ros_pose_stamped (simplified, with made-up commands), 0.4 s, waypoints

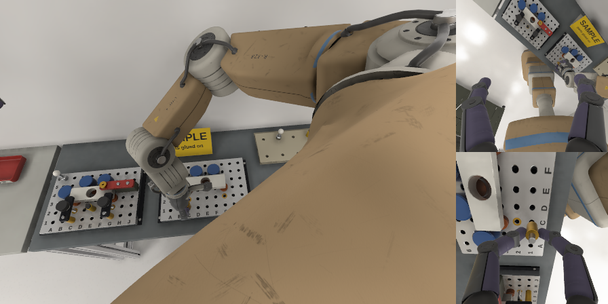R 276 -107 76, 0 0 -100, -73 68 0, 15, tips 0 -16 146, 0 16 146. L 402 77 527, 0 0 -100, 0 -100 0, 126, tips 0 75 146, 0 -74 147. Base. Head -49 60. Camera 60 -51 722, 33 -37 -87, -75 -66 0
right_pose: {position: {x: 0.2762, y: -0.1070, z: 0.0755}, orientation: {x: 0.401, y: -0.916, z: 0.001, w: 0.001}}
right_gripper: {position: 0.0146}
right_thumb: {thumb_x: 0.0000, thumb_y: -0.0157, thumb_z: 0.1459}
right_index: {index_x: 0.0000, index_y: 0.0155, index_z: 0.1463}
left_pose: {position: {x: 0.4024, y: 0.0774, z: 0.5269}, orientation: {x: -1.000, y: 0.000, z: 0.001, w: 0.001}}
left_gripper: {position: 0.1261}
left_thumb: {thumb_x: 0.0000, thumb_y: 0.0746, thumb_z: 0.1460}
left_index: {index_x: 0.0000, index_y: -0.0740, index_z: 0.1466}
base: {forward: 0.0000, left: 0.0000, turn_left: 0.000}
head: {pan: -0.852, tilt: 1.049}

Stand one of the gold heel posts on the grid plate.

right_pose: {position: {x: 0.2774, y: -0.1077, z: 0.0719}, orientation: {x: 0.401, y: -0.916, z: 0.002, w: 0.000}}
right_gripper: {position: 0.0003}
right_thumb: {thumb_x: 0.0000, thumb_y: -0.0054, thumb_z: 0.1410}
right_index: {index_x: 0.0000, index_y: 0.0005, index_z: 0.1397}
left_pose: {position: {x: 0.4027, y: 0.0771, z: 0.5269}, orientation: {x: -1.000, y: 0.000, z: 0.001, w: 0.001}}
base: {forward: 0.0003, left: -0.0001, turn_left: 0.001}
